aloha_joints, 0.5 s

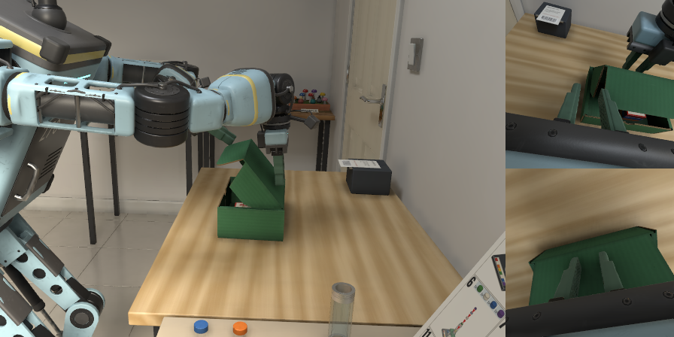R joints 110 7 -79 59 73 -92 59, 632 -45 112, 10 -2 -99, -14 -99 0, 28. L joints 109 34 -92 133 23 -91 91, 511 84 175, 84 -11 -54, -13 -99 0, 28. Torso joints 403. Base. Camera 527 -1039 437, 4 96 -29, 100 -3 2
[1.902, 0.599, -1.603, 2.315, 0.407, -1.585, 1.586, 0.25, 1.913, 0.118, -1.372, 1.033, 1.279, -1.610, 1.031, 0.25, 0.403, 0.000, 0.000, 0.000]

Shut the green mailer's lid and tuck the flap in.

[1.856, 0.325, -1.650, 2.132, 0.378, -1.659, 1.656, 0.26, 1.916, 0.118, -1.370, 1.028, 1.280, -1.610, 1.026, 0.25, 0.402, 0.000, 0.000, 0.000]
